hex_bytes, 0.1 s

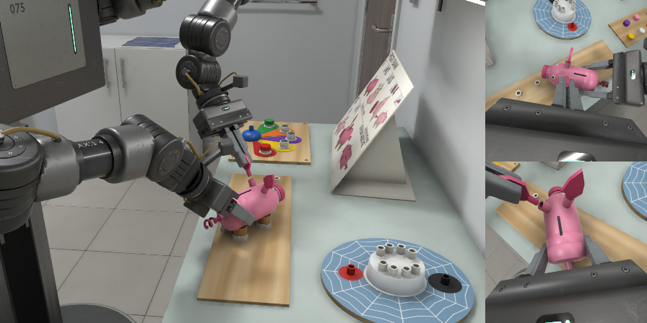R -11 469 829, 53 71 46, 66 -1 -75, 65. L 5 390 902, 46 73 -51, -75 1 -66, 4. Camera 1305, 0 40 92, 100 -1 0

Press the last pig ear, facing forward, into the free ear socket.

8008008008008008008097F5800838800800800FFF
